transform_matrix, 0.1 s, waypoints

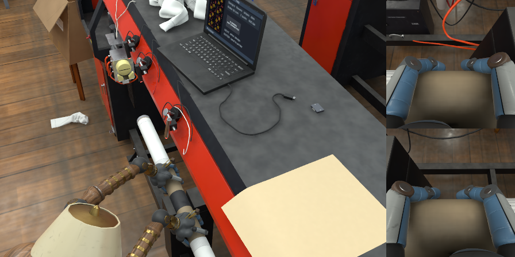R 755 -34 548, 46 -46 -76, -88 -11 -46, 52, tips 0 -42 175, 31 -2 173, -4 30 174, -31 3 174. L 989 200 549, 46 -45 -76, -12 -88 45, 53, tips 0 41 175, 30 3 174, -3 -31 174, -31 -3 174. Camera -248 -424 2295, 66 28 -70, 40 -92 1
right matrix: -0.124 -0.880 0.459 0.755 -0.882 -0.114 -0.456 -0.034 0.454 -0.462 -0.762 0.548; gripper: 0.052; thumb: 0.000 -0.042 0.175; index: 0.031 -0.002 0.173; middle: -0.004 0.030 0.174; ring: -0.031 0.003 0.174
left matrix: 0.879 -0.118 0.462 0.989 0.120 -0.883 -0.453 0.200 0.461 0.454 -0.762 0.549; gripper: 0.053; thumb: 0.000 0.041 0.175; index: 0.030 0.003 0.174; middle: -0.003 -0.031 0.174; ring: -0.031 -0.003 0.174

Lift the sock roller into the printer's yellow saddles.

right matrix: -0.112 -0.881 0.459 0.755 -0.882 -0.124 -0.454 -0.032 0.457 -0.456 -0.764 0.566; gripper: 0.037; thumb: 0.000 -0.030 0.171; index: 0.017 0.005 0.168; middle: 0.005 0.016 0.168; ring: -0.014 -0.011 0.167
left matrix: 0.883 -0.118 0.454 0.989 0.114 -0.884 -0.452 0.200 0.455 0.451 -0.768 0.568; gripper: 0.037; thumb: 0.000 0.030 0.171; index: 0.016 -0.006 0.168; middle: 0.006 -0.016 0.168; ring: -0.016 0.009 0.167
